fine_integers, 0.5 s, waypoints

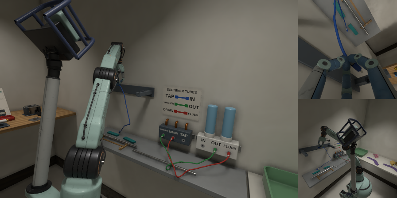R 454 291 436, 18 15 -97, -34 94 8, 0, tips 0 -7 147, 9 5 147, -6 1 147. Base. Camera -346 -463 542, 84 51 -19, 52 -85 4
45448,29131,43579,-5029,28882,1662,0,0,-683,14710,879,495,14672,-594,69,14712,0,0,0

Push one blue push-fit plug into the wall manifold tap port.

45539,29104,48660,-5019,28884,1647,4613,0,2398,12394,-2751,-1595,11193,3162,-1791,10979,15,-2,0
